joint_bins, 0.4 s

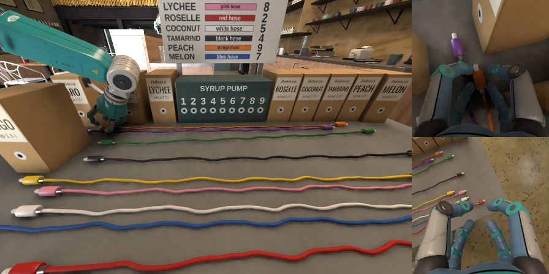R joints 92 106 -78 117 -86 61 -15, 467 -431 315, 59 6 -81, -49 -76 -42, 32, tips 0 -23 123, 23 0 123, 0 23 123, -23 0 123. L joints 51 75 -74 101 -127 96 105, 391 549 23, -9 65 -76, 52 68 52, 31, tips 0 23 123, 23 0 123, 0 -21 122, -23 0 123. Torso joints 447. Base. Head 28 31. Camera 155 42 243, 75 40 -52, 47 -88 0

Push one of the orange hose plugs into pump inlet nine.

128 128 128 128 128 128 128 65 128 128 128 128 128 128 128 128 128 128 128 128 128 128 128 128 128 128 128 68 128 128 128 128 128 128 128 127 129 128 128 128 128 128 128 128 128 128
